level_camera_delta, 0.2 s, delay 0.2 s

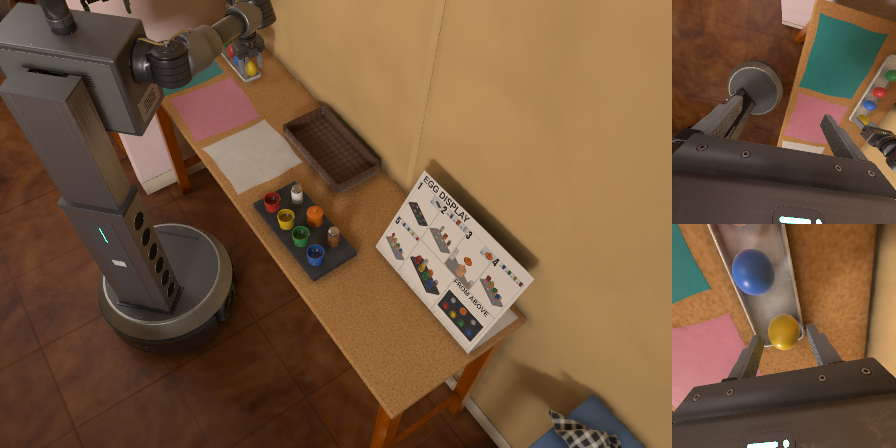R -309 1444 1747, 0 100 0, 85 0 53, 61. L -720 1136 1626, 0 100 0, 83 0 56, 110. Camera 1486, 1 82 58, 100 -1 0

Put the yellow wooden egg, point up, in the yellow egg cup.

R499500505500500500493 L500500500500500500500
